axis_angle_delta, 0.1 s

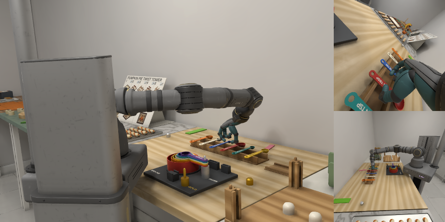R 395 -378 49, 0 0 -100, 68 73 0, 17, tips 14 19 90, 14 60 91, 5 37 63. Base. Camera -929 -365 444, 97 17 -19, 16 -99 -6

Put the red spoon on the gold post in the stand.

position: 0.2 0.0 -1.2; gripper: 1.7; thumb: 0.0 0.0 0.0; index: 0.0 0.0 0.0; middle: 0.0 0.0 0.0
base: 0.0 0.0 0.0
